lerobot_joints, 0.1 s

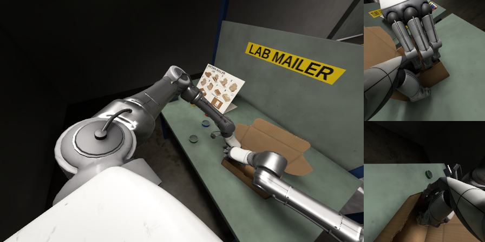R joints 53 33 -81 112 37 -46 -1, 532 62 937, 33 1 -94, -5 100 0, 49, tips 13 18 134, 26 82 135, 7 84 136, -11 84 131. L joints 75 44 -104 93 117 -23 -53, 586 103 877, 0 0 -100, 1 100 0, 16, tips 16 -34 134, 25 -67 136, 6 -67 135, -12 -68 132. Torso joints 865. Base. Camera 115 55 1565, 51 48 -72, 69 -73 0
{"right_j1.pos": 53.4, "right_j2.pos": 33.5, "right_j3.pos": -81.2, "right_j4.pos": 112.0, "right_j5.pos": 37.1, "right_j6.pos": -45.6, "right_j7.pos": -0.7, "right_grip.pos": 47, "right_thumb_x.pos": 13.2, "right_thumb_y.pos": 18.1, "right_thumb_z.pos": 134.2, "right_index_x.pos": 26.3, "right_index_y.pos": 81.8, "right_index_z.pos": 135.2, "right_middle_x.pos": 6.6, "right_middle_y.pos": 84.3, "right_middle_z.pos": 136.2, "right_ring_x.pos": -10.9, "right_ring_y.pos": 84.2, "right_ring_z.pos": 131.2, "left_j1.pos": 74.5, "left_j2.pos": 43.8, "left_j3.pos": -104.5, "left_j4.pos": 93.1, "left_j5.pos": 117.4, "left_j6.pos": -23.1, "left_j7.pos": -52.9, "left_grip.pos": 16, "left_thumb_x.pos": 15.9, "left_thumb_y.pos": -34.5, "left_thumb_z.pos": 134.1, "left_index_x.pos": 24.8, "left_index_y.pos": -67.4, "left_index_z.pos": 135.8, "left_middle_x.pos": 6.4, "left_middle_y.pos": -67.0, "left_middle_z.pos": 135.5, "left_ring_x.pos": -11.6, "left_ring_y.pos": -67.9, "left_ring_z.pos": 131.6, "t1.pos": 865.3, "forward.pos": 0.0, "left.pos": 0.0, "turn_left.pos": 0.0}

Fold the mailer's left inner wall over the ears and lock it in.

{"right_j1.pos": 53.7, "right_j2.pos": 33.6, "right_j3.pos": -81.3, "right_j4.pos": 112.3, "right_j5.pos": 37.4, "right_j6.pos": -46.2, "right_j7.pos": -0.5, "right_grip.pos": 50, "right_thumb_x.pos": 13.8, "right_thumb_y.pos": 18.4, "right_thumb_z.pos": 134.3, "right_index_x.pos": 25.8, "right_index_y.pos": 84.9, "right_index_z.pos": 135.3, "right_middle_x.pos": 7.1, "right_middle_y.pos": 86.9, "right_middle_z.pos": 137.3, "right_ring_x.pos": -10.9, "right_ring_y.pos": 84.1, "right_ring_z.pos": 131.2, "left_j1.pos": 74.5, "left_j2.pos": 43.8, "left_j3.pos": -104.5, "left_j4.pos": 93.1, "left_j5.pos": 117.3, "left_j6.pos": -23.1, "left_j7.pos": -52.9, "left_grip.pos": 17, "left_thumb_x.pos": 15.9, "left_thumb_y.pos": -33.6, "left_thumb_z.pos": 134.3, "left_index_x.pos": 25.3, "left_index_y.pos": -68.4, "left_index_z.pos": 135.9, "left_middle_x.pos": 6.4, "left_middle_y.pos": -67.1, "left_middle_z.pos": 135.5, "left_ring_x.pos": -11.6, "left_ring_y.pos": -67.7, "left_ring_z.pos": 131.7, "t1.pos": 865.2, "forward.pos": 0.0, "left.pos": 0.0, "turn_left.pos": 0.0}
